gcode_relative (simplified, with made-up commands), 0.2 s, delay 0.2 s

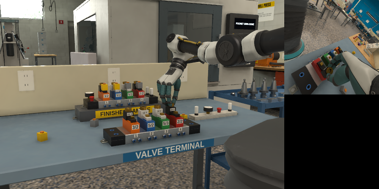R 604 -280 115, 0 0 -100, -9 100 0, 18, tips 15 30 124, 24 63 125, 7 63 125, -10 40 64, -21 39 57. Base. Camera -49 490 323, 72 -67 -17, -68 -73 0

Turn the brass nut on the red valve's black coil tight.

G91 G1 X-0.9 Y0.3 Z0.8 A0.0 B0.0 C-5.4 S2.8
M100 (thumb) 0.2 1.6 0.1
M100 (ring) 0.0 0.0 -1.6
M100 (little) -0.5 -0.7 -1.1
